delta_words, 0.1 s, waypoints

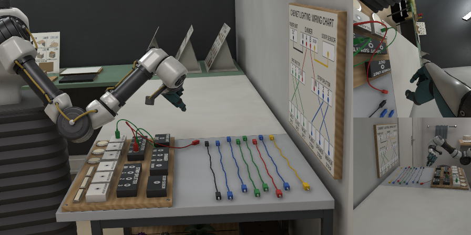R -12 392 1641, 43 78 47, -56 -18 81, 12, tips 15 28 124, 15 66 126, 7 43 74, -10 40 66, -22 39 60. Base. Camera 1363, -1 25 97, 100 6 0

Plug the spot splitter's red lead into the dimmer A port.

R right 3 down 39 away 3 tipnear 1 ccw 7 tipright 8 close 1t500500500i500499499m500500500r500500500l500500500 B500500500
